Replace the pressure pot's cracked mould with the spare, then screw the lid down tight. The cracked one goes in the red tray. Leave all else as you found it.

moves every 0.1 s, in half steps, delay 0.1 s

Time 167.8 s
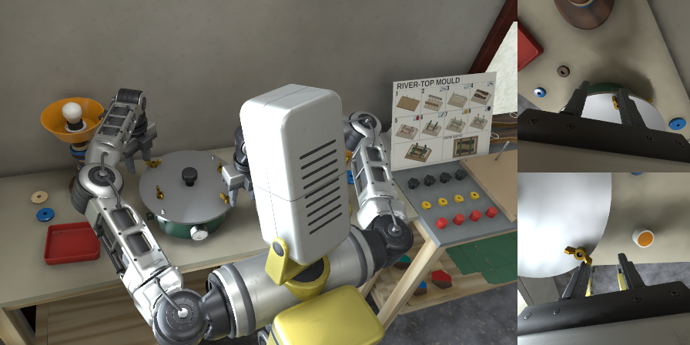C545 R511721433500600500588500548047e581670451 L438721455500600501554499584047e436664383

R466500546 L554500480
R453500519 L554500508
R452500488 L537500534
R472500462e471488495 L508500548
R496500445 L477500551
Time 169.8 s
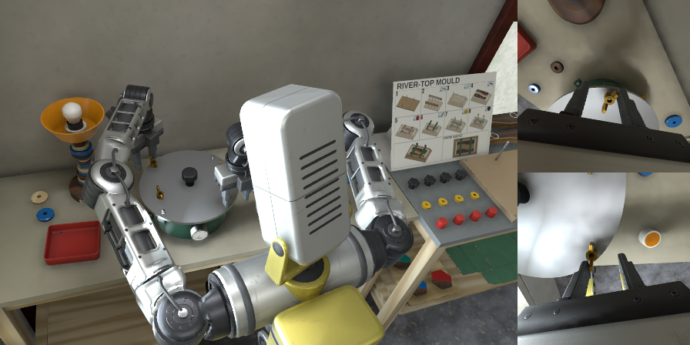C545 R507721431500600500588500548046e576670451 L441720459501600500554500584047e441665387

R515500552 L510498447
R486500556 L539500461
R461500543 L555500482
R451500514 L551500514
R456500481 L531500537
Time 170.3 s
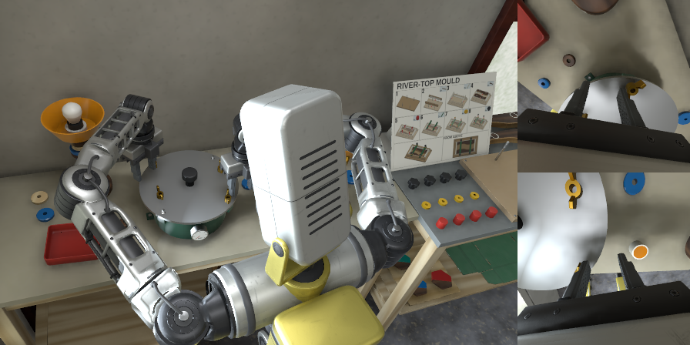C545 R507720442501600500588500548046e578671451 L445720450500600500553500585046e433661378

R476500457e476486495 L501500549
R500500445e495488497 L472500549
R528500451 L452502526
R540502473 L452504503
R501506498 L499506502
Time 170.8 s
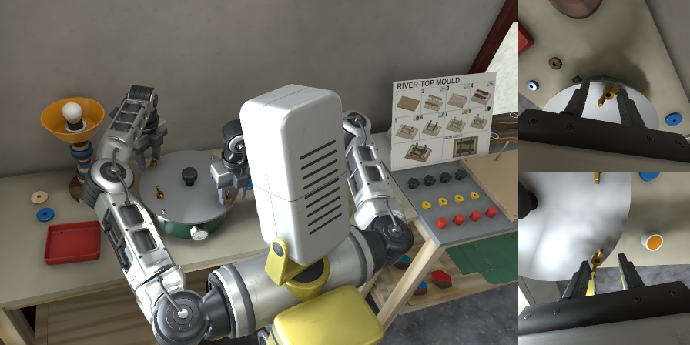C545 R504720432501600500588499548046e574669451 L443720460500600500554500584046e441665388

R455508516 L547506509
R459506516 L543506508
hold
hold
hold
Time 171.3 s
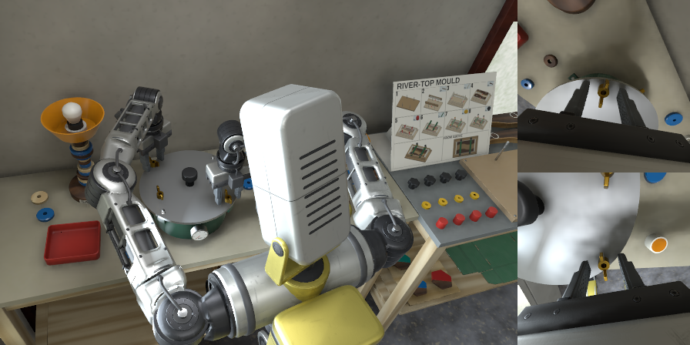C545 R500722433501600500588499548046e570670450 L447722461500600500554500584046e442666388

R500500500500500500460 L500500500500500500460
R500500500500500500460 L500500500500500500460
R500500500500500500471 L500500500500500500460
L500500500500500500483
R500498500 L500496500
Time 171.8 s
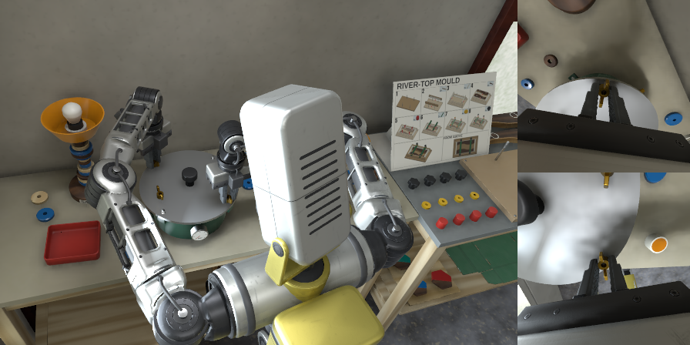C545 R500722433501600500588499548017e570670450 L447722461500600500554500584017e442666388

R500488500 L500482500500502500500
R498478504499500502500 L500470496500510500500e503480499
R493476519 L502476481500540500500e486478484
R489478537 L505490467500574500500e467486471
R485490544 L505500462500588500500e463492466
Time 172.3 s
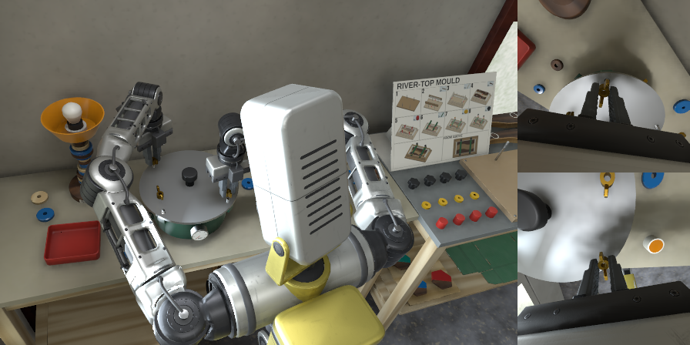C545 R499717436500600499588500548017e570669450 L447717458500600500571500570017e441662387

R485504544 L504506460500590500500e464498469
R489518537 L505512462498588499500e467504471
R490526526 L506516465498578499500e472508475
R493526514 L503524479500548500500e482512487
R498522504 L500526491500518500500e493508496
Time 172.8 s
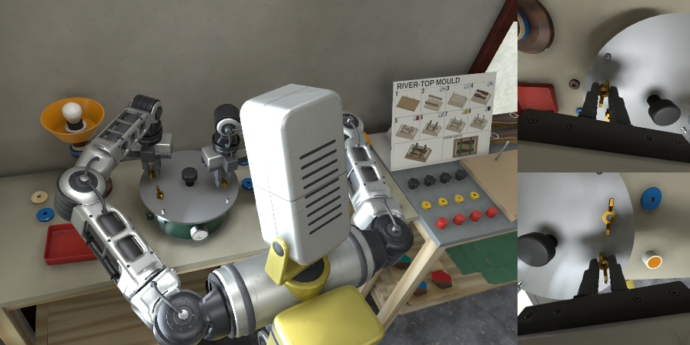C545 R496720445500600499588500548017e568670450 L449719448500600500600500504017e432662378

R502512501 L501518498e499506502
hold
R500500500
hold
R500500500500500500517 L500500500500500500517
hold
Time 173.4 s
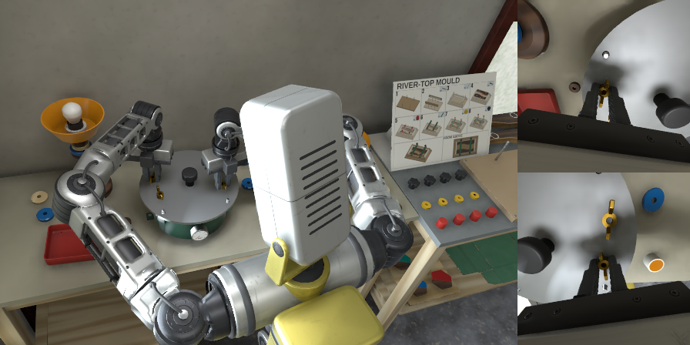C545 R496723446500600500588500548017e568672450 L449723447500600500600500496017e431664378

hold
hold
R500496500 L499496502
R500472500 L500470500
R504448495 L504440500500500500536
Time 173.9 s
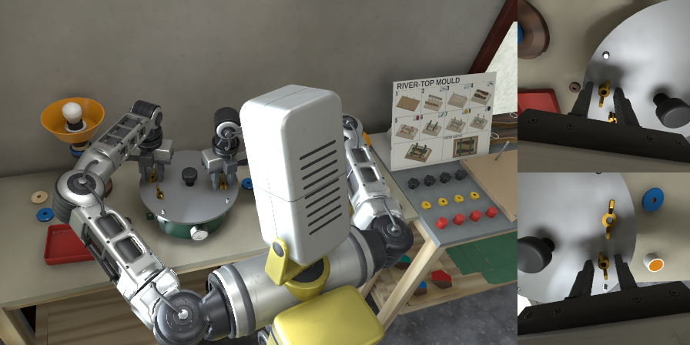C545 R496722446500600500588500548034e568672450 L449722447500600500600500496034e431664378

R534448481 L525424499
R569468464 L549426499
R589492454 L578458500e529470514
R596512449 L594494499e532480522
R591520451 L585512499
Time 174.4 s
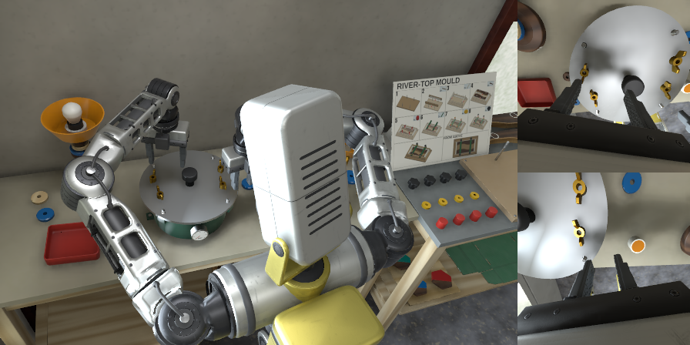C545 R512713438499600500588500548034e580667451 L462706447500600500600500496070e436656379

R576518457 L565512498
R545510475 L537508498
hold
hold
hold
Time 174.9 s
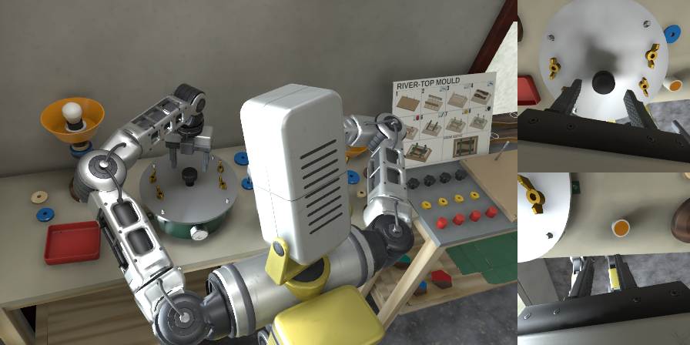C545 R525716431499600500588501548034e594669451 L474708447500600500600500496070e440655383

L499528502
L499554502
L497556501
L498542499
L500524500
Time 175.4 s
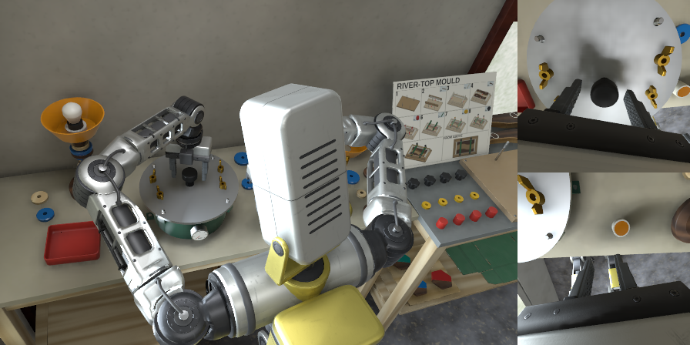C545 R525716431500600500588500548034e594669451 L473718447500600500600500496070e439659384

hold
hold
L502498501500500500460
L500500500500500500460
L500500500500500500460
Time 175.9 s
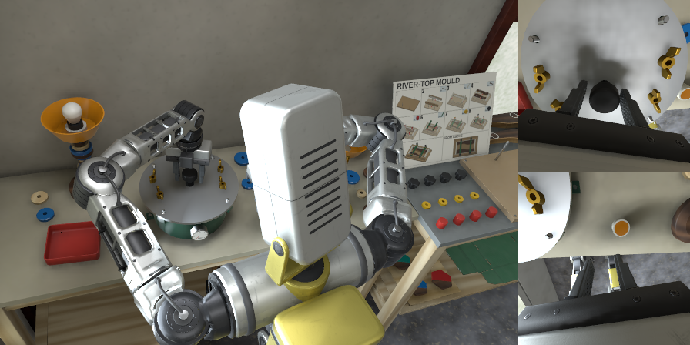C545 R525716431500600500588500548034e594669451 L474720447500600500600500496042e439661384

L498500499500500500490
L498498499500500500490
L498482499500500500490e504486497
L498466499e506478496
L500448500
L499442497
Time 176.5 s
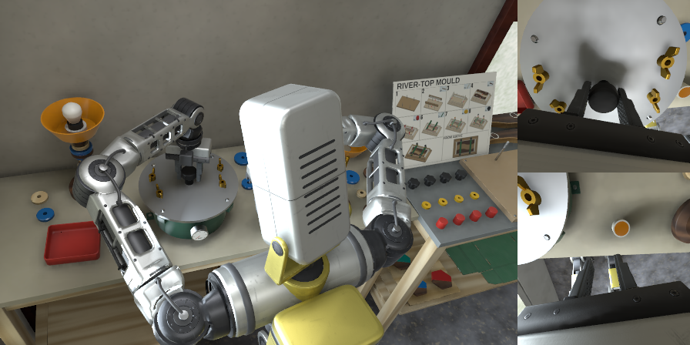C545 R525717431500600500588500548034e594669451 L473718447500600499600499496042e439659384

R501500498 L484440488
L465450472
L445468453
L431486440e444496437
L426490437e446496429
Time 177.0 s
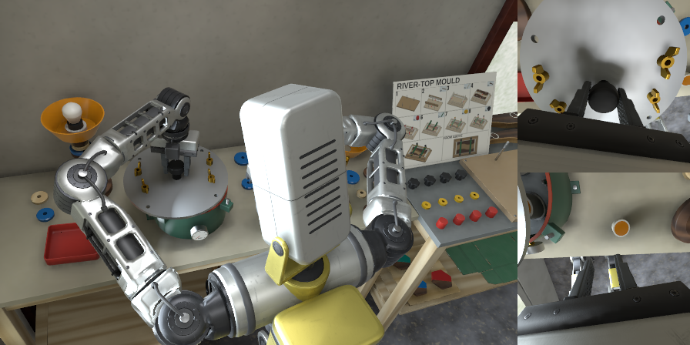C545 R525716431500600500588500548034e594669451 L464708439500600500600500496042e433655376

R501500498 L426490437e451500427
L426490437e454506426
L424490436e459508424
L424492436e465510425
L424494441e471514428
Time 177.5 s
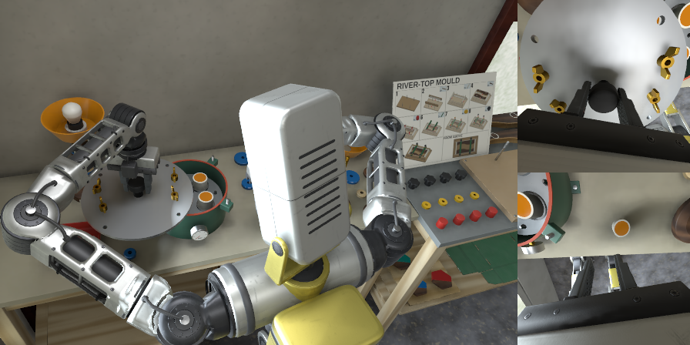C545 R525717431500600500588500548034e594669451 L443708422500600500600500495042e419657356

L421498448e476518435
L417506455e482520442
L415514465e486522455
L412520475e490520471
L410526488e493518483
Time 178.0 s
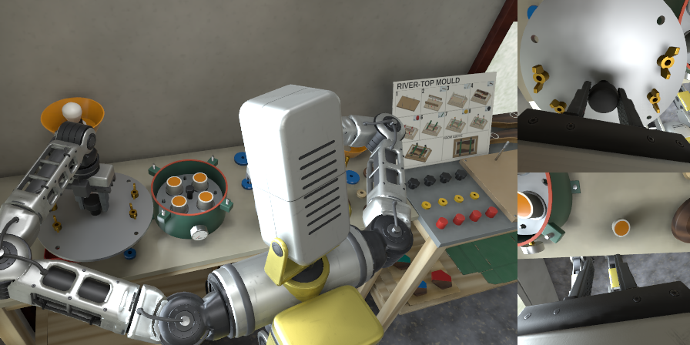C545 R525717431500600500588500548034e594669451 L422711410501600500600499495042e413663339

L415532496e495516496
L423544503e497518505
L433556505e497522514
L454566504e497522514
L474570503e497522514
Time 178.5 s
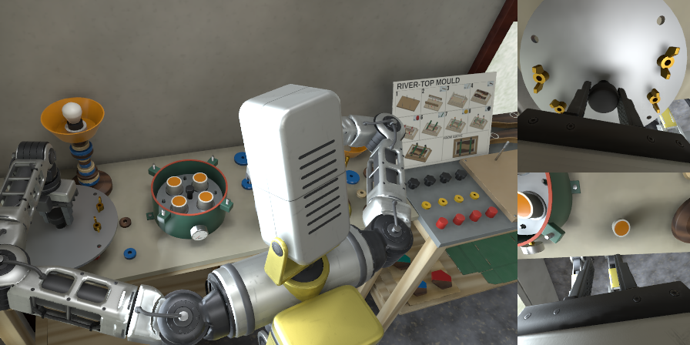C545 R525717431500600500588500548034e594669451 L397727409501600500600499496042e411669337

L492554503e498520508
L501530503e499512506
L504506502e500500504
hold
hold
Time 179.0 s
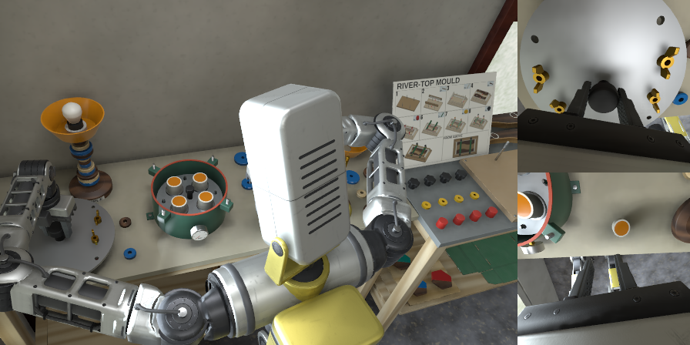C545 R525716431500600500588500548034e594669451 L395739409500600500600500496042e411673339

hold
L503502499500500500523
hold
hold
L499504497
R495498502500500500506 L499498497
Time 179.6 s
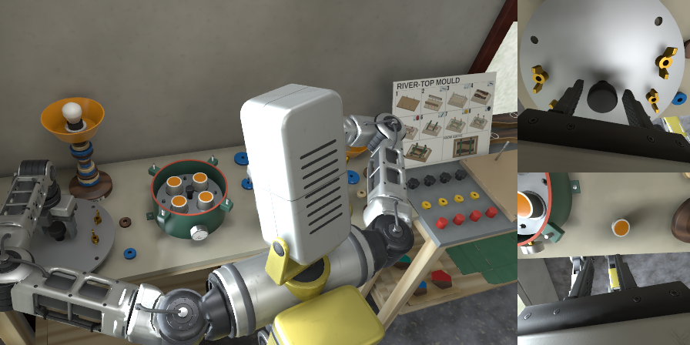C545 R525717431500600500588500548034e594669451 L395739409500600500600500496065e411673339

R461490512500504500500 L500474500
R423482525500508500500e430482502 L502448501
R403484531500510500500 L511432505
R397490532502510501500 L525428512
R395502533502510501500 L555444529e508470520
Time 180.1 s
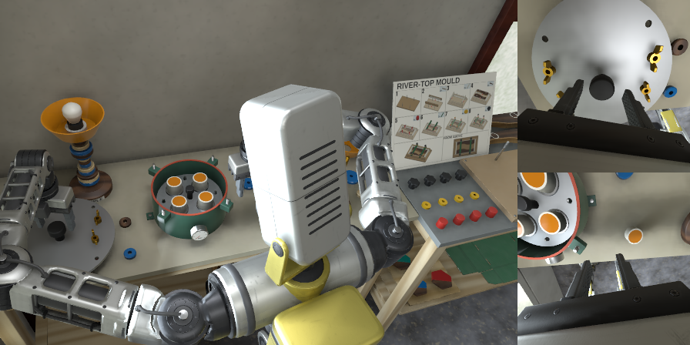C545 R511714435500600499590500543040e581667451 L396729409500600500600500496065e411671339

R392514534502512501500 L584466543
R395526533502512501500 L596476549
R402534532500510500500 L596478549
R418534527501508503500 L587480545500500500500e519480547
R437530520501506503500 L574484536e519480543
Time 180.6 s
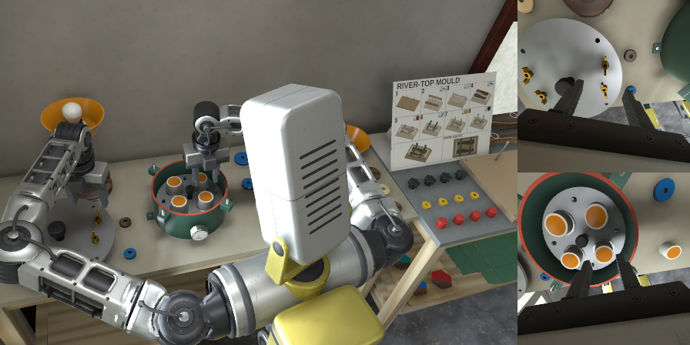C545 R482718444501600499594499534040e554669445 L418718421500600500600500496065e414665349

R465518512 L543490521
hold
hold
hold
L500500500
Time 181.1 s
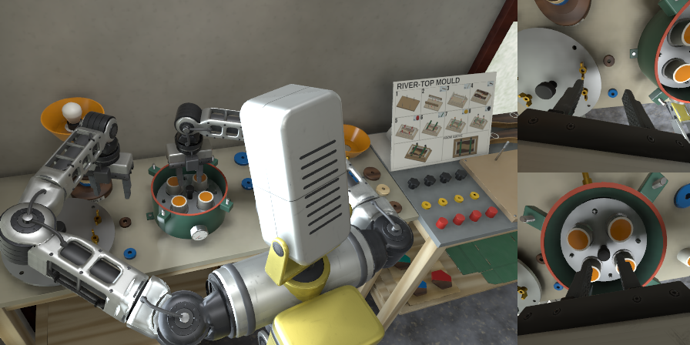C545 R474723447500600500595500531040e545671441 L428716426500600500600500496065e417662354

hold
R500514500
R500540500
R500554500
R500548500
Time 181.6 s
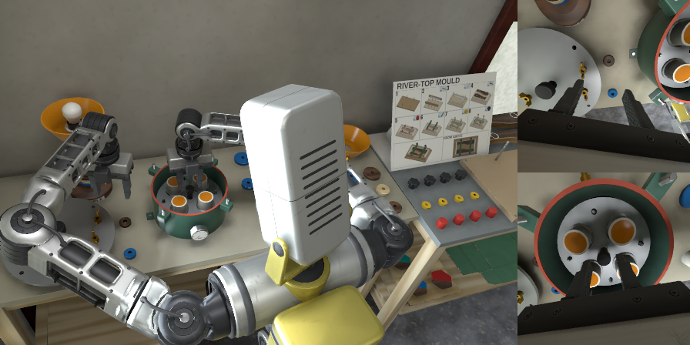C545 R474728447500600500595500531040e546674442 L428716426500600500600500496065e417662354

R500530500
R500512500
hold
hold
R500500500500500500460
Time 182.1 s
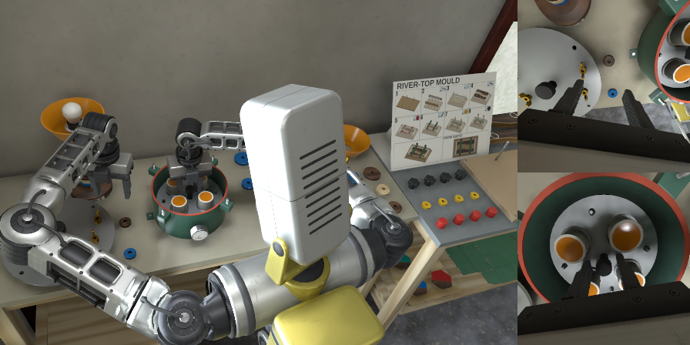C545 R474734447500600500595500531040e546677442 L428716426500600500600500496065e417662354

hold
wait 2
R500494500
R500468500
R500434500
R500416500
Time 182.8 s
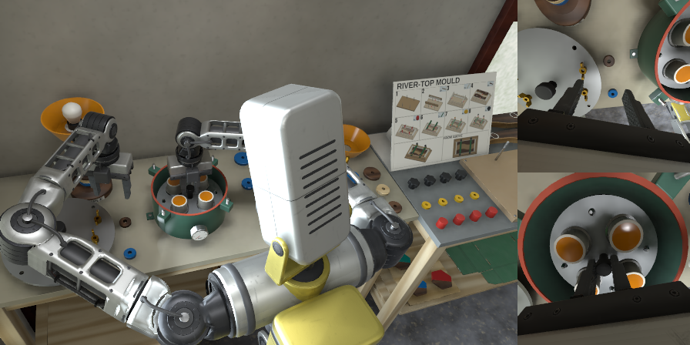C545 R474732447500600500595500531023e546676442 L428717426500600500600500496065e417662354

R505414503
R524422519
R547432536
R565450549
R573462556
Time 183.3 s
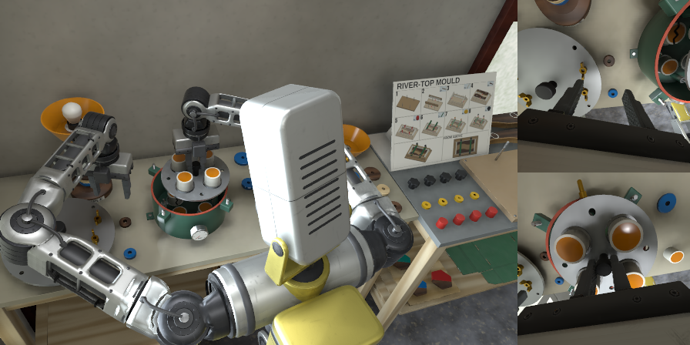C545 R479711451500600500595500531023e550666443 L428716426500600500600500496065e417662354

R574468558
R575472556
R575476556
R576478559
R578482560
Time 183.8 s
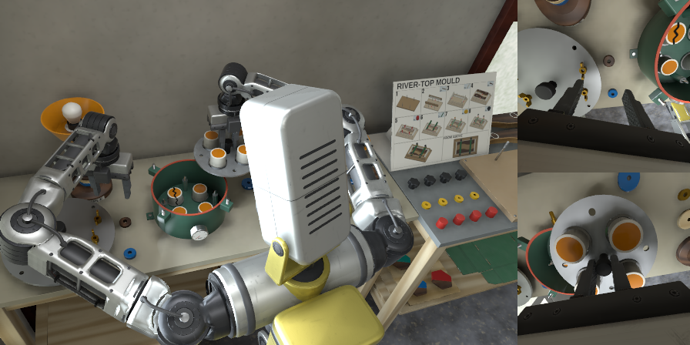C545 R500703467500600500595500531023e568664449 L428716426500600500600500496065e417662354

R578488558
R578494558
R578498560
R578504560e544504501
R576508559e541500498
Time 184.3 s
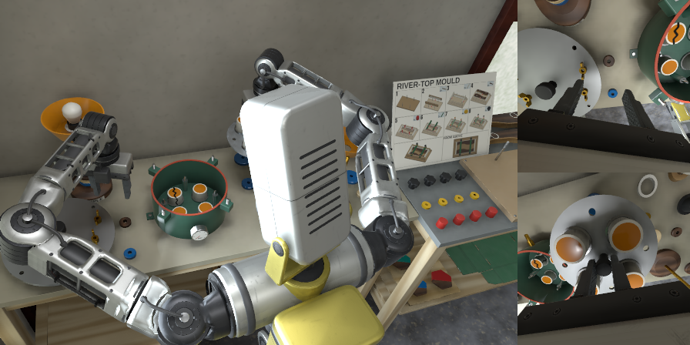C545 R519701482500600500595500531023e583664450 L428716426500600500600500496065e417662354

R576508559
R575510556
R572512553
R562510546
R536504526
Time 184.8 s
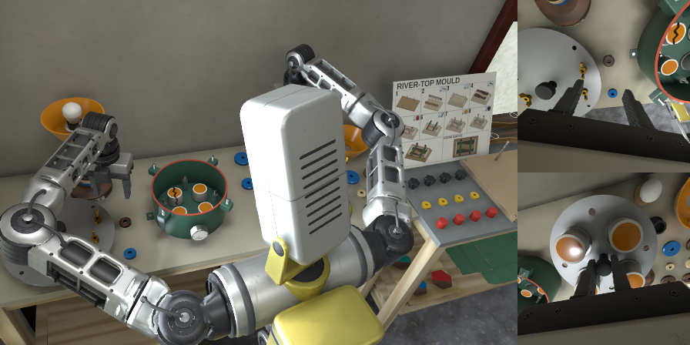C545 R543706500500600500595500531023e593666450 L428716426500600500600500496065e417662354

hold
R498494499
hold
L505500504500496500490
L532506527500478500500
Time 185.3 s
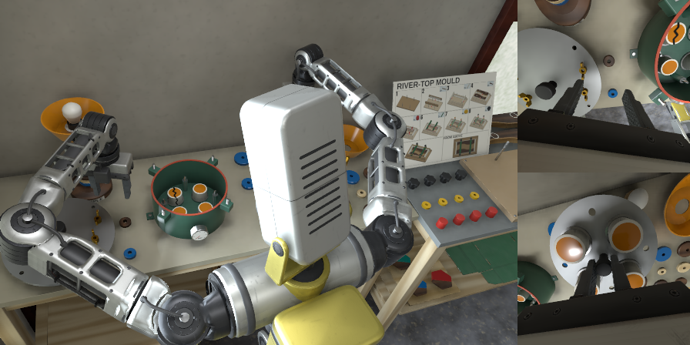C545 R547707504500600500595500531023e594667450 L428716426500600500600500496065e417662354

L563512549500458500500
L579516561500450500500e539492570
L580516564500446500500e546492574
L580516564500446500500e552498572
L580518564502446501500e556504572
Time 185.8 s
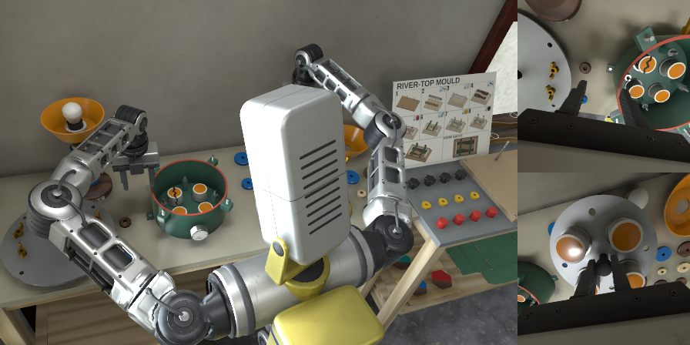C545 R547707504500600500595500531023e594667450 L444720439500600499595500532055e425661369

L575516561502450501500e558504564
L564512551503456499500
L537506529501474498500
L512502508
hold
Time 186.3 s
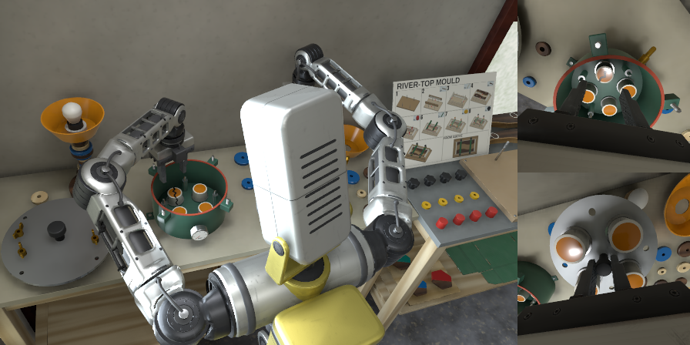C545 R547707504500600500595500531023e594667450 L462723453500600500574500568055e439662385

L498500499502500501500
hold
L499498497500500500500
L499504497
L500528500
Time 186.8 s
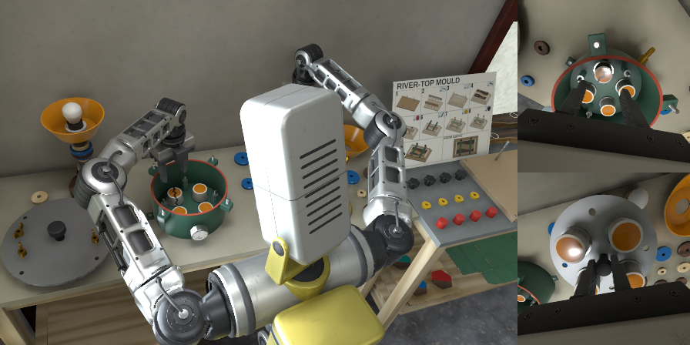C545 R547707504500600500595500531023e594667450 L462724453500600500573500568055e439662385

L500558500
L501576498
L501580498e499534506
L500566500e503528508
L500546500e502520505
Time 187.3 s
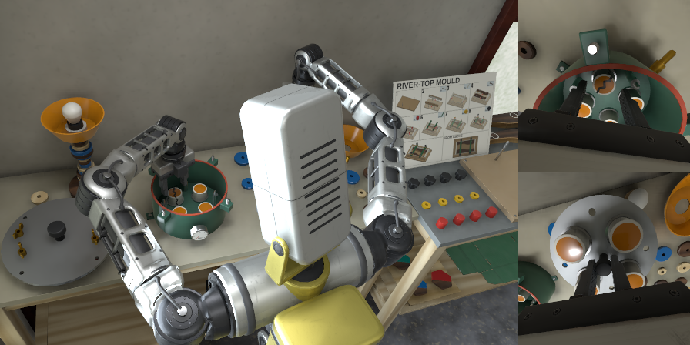C545 R547707504500600500595500531023e594667450 L462739453500600500573500568055e438670386

L498524499
L501508498500500500484
hold
hold
hold
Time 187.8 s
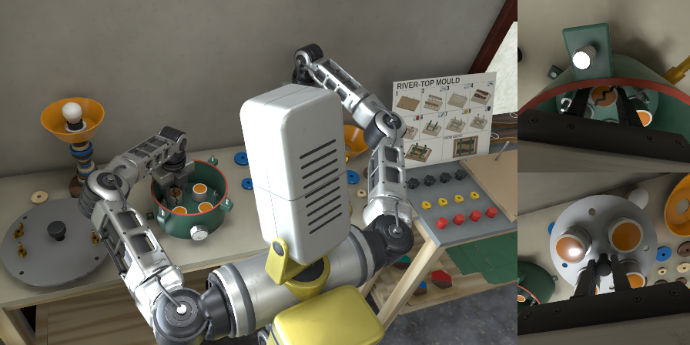C545 R547707504500600500595500531023e594667450 L462746453500600500573500568041e439672387

L500492500
L500466500
L498438499
L498426499
L500424500
L500424500
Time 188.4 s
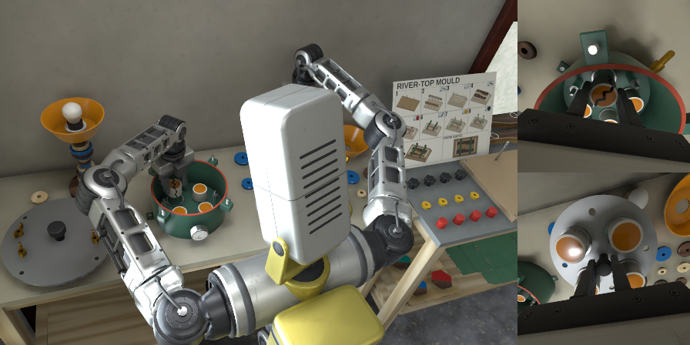C545 R547707504500600500595500531023e594667450 L462735453500600500573500568041e438667386

L505426498e509462495
L525426499e520458501
L552426503
L584444505
L608468506
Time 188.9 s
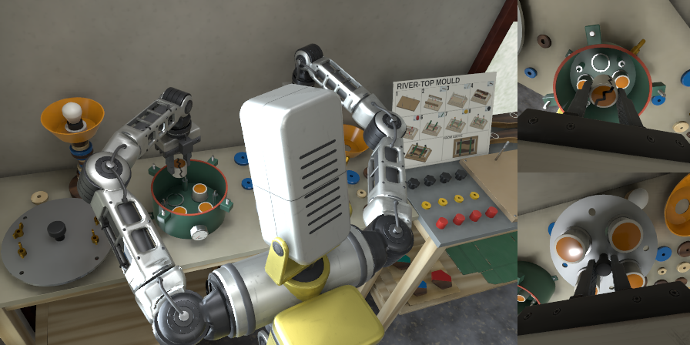C545 R547707504500600500595500531023e594667450 L468714453500600500573500568041e442657386

L619488507e567488532
L621502508e573494533
L619518507e573506533
L615534505e574516531
L606552505e574528531
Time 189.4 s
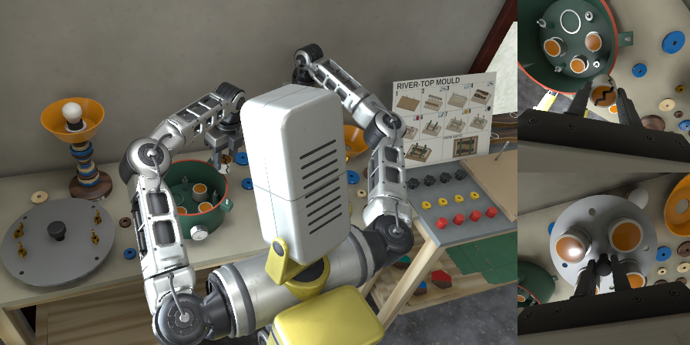C545 R547706504500600500595500531023e594667450 L500711455500600500573500568041e461655395

L595568506e567538526
L569590505e549548522
L541604502e530556517
L518598500e513550511
L505584498
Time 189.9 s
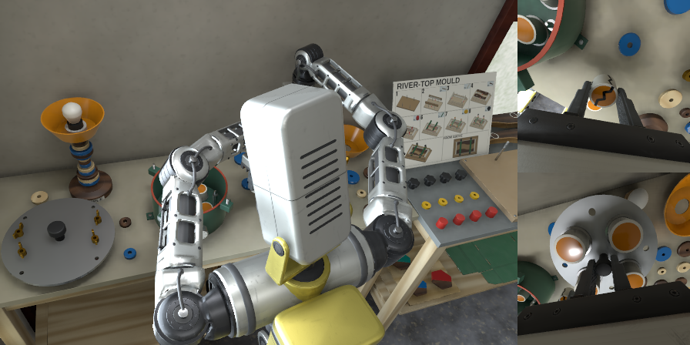C545 R547707504500600500595500531023e594667450 L522733457500600500573500568041e477667401

L500558500
L498536499
L498516499
hold
hold
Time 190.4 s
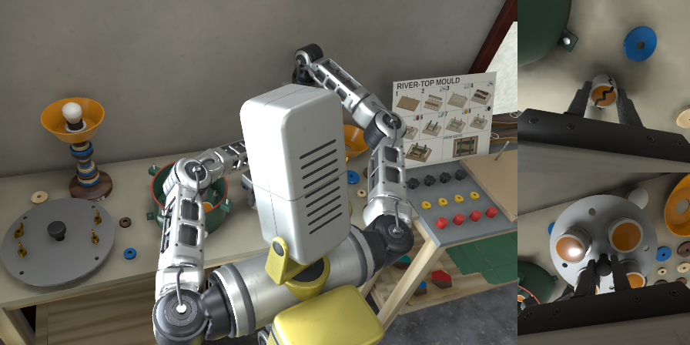C545 R547707504500600500595500531023e594667450 L523748456500600500573500568041e478675403

L500498500
L500500500500500500511
hold
hold
hold
L501494498
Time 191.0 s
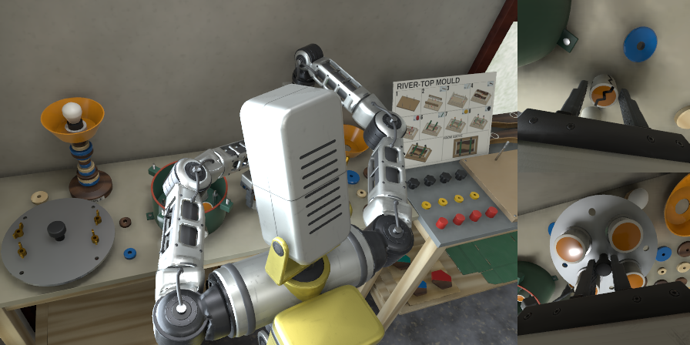C545 R547707504500600500595500531023e594667450 L523748457500600500573500568052e478675403

L501470498
L504448493500500500503
L526456464
L546476438e496462494
L548490434e501466494
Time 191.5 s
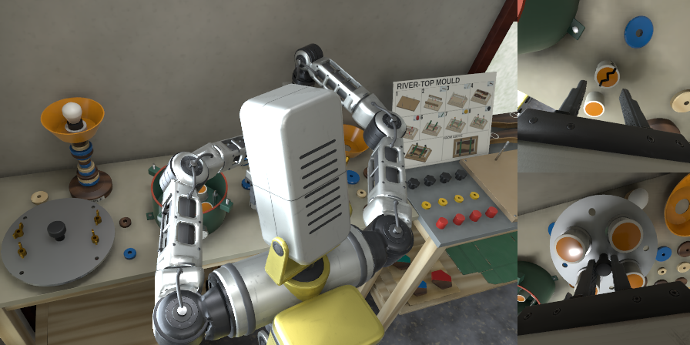C545 R547707504500600500595500531023e594667450 L527739451500600500573500568055e477670402

L538496445
L522498468
L507500490
hold
hold
L497522501
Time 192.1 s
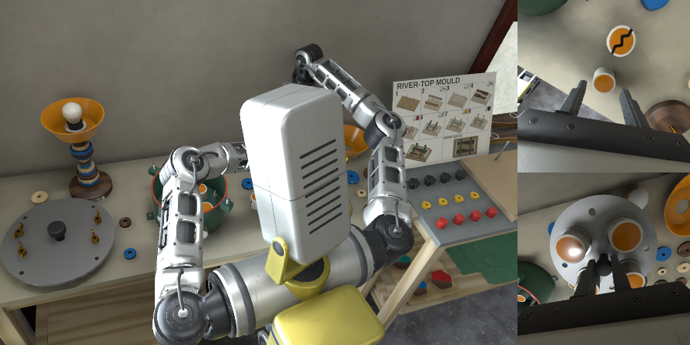C545 R547707504500600500595500531023e594667450 L533739442500600500573500568055e477665401

L497542501
L500542500
L500532500
L498516499
L500504500500500500484
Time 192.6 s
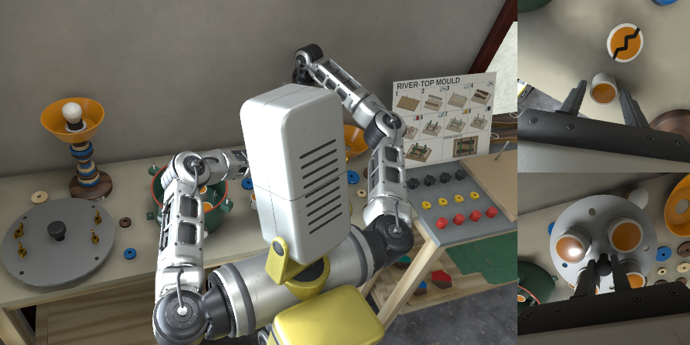C545 R547707504500600500595500531023e594667450 L533747442500600500573500568055e477670402

hold
hold
hold
L501494498
L499468497
L498438499e493464492
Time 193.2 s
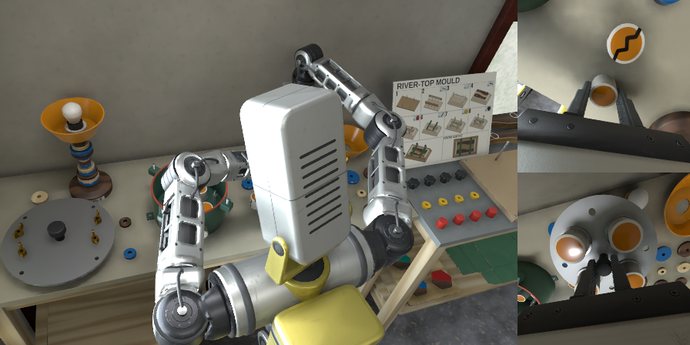C545 R547707504500600500595500531023e594667450 L533747442500600500573500568041e477670402

L493410501e491448487
L481392502e482442482
L454398507
L426414511
L404438514500500500500
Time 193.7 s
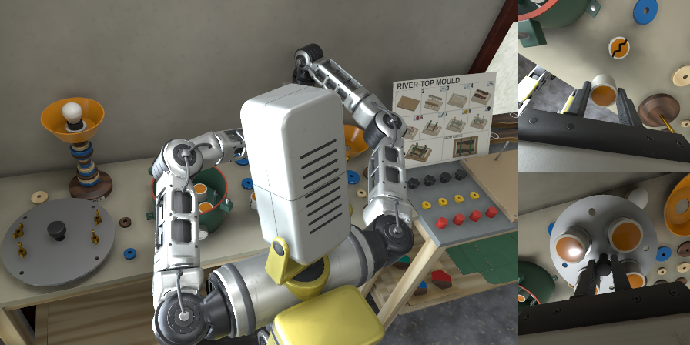C545 R547706504500600500595500531023e594667450 L528723443500600500573500568041e472657398

L392458516
L385474517e434490472
L383484516e440496473
L383496516e442506474
L382508518e445516476
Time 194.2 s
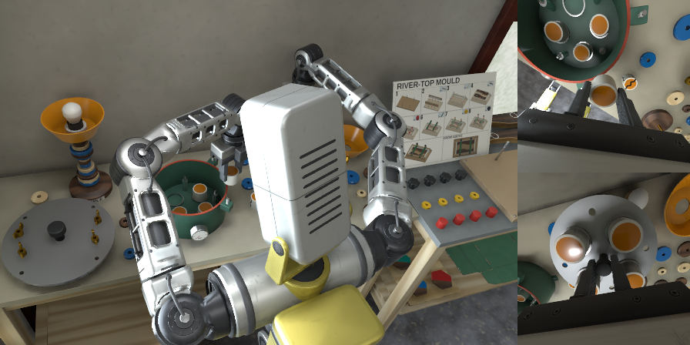C545 R547707504500600500595500531023e594667450 L498712447500600500573500568041e453653391

L382516518e451520478
L387524516e459522480
L404524514
L426520511
L457510506
